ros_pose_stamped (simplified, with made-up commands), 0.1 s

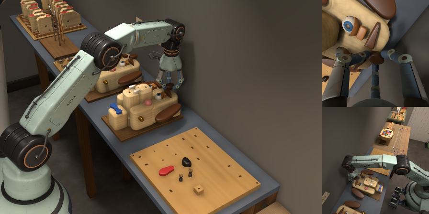R 581 238 104, -1 1 -100, 99 15 -1, 29, tips 0 -22 146, 20 12 146, -20 11 146. Base. Camera -17 -933 957, 35 73 -59, 91 -42 2
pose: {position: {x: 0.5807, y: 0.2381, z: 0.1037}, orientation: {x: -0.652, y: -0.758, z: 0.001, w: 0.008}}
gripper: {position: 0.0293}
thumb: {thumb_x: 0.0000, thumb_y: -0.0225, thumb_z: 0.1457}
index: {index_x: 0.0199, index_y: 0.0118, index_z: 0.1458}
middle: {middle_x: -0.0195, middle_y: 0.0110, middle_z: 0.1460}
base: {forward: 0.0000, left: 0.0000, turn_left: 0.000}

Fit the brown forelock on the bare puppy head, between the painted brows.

pose: {position: {x: 0.5812, y: 0.2387, z: 0.1010}, orientation: {x: -0.652, y: -0.758, z: 0.001, w: 0.008}}
gripper: {position: 0.0146}
thumb: {thumb_x: 0.0000, thumb_y: -0.0097, thumb_z: 0.1403}
index: {index_x: 0.0021, index_y: 0.0010, index_z: 0.1366}
middle: {middle_x: -0.0025, middle_y: 0.0017, middle_z: 0.1378}
